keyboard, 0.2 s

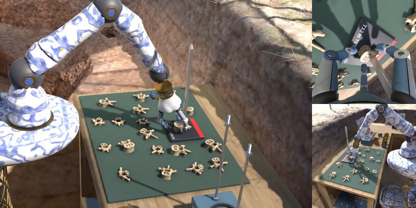R 143 1066 1615, 32 94 9, 91 -34 25, 58, tips 0 -28 146, 36 21 146, -36 21 146. Base. Camera 1110, 3 52 86, 100 -6 0

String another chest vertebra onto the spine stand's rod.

> z7 thumb 0 -8 2
